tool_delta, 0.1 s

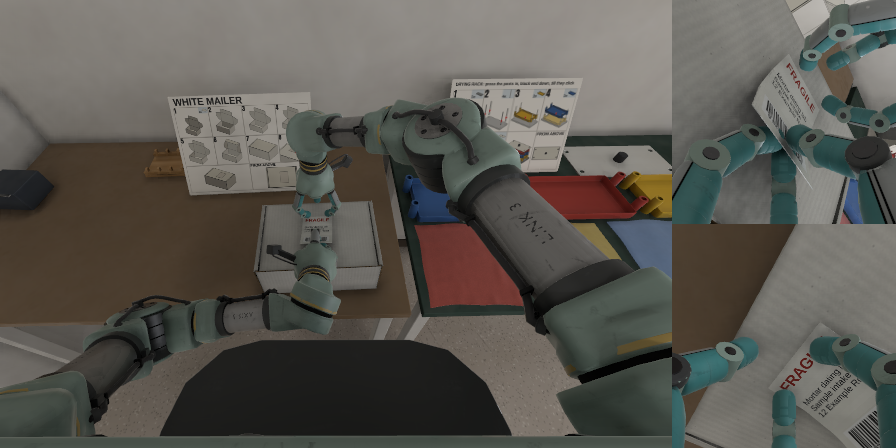R -47 572 497, 0 100 7, 7 7 -100, 42, tips 0 -29 146, 25 15 147, -25 15 147. L -45 573 387, -3 50 86, -2 -86 50, 3, tips 0 11 146, 7 -4 147, -8 -5 146. Base. Head 0 52. Camera 721, 0 79 61, 100 0 0

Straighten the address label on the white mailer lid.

R500501499500500502499t500500500i500500500m500500499 L499501500499502499499t500499500i499501500m501501500 B500500500
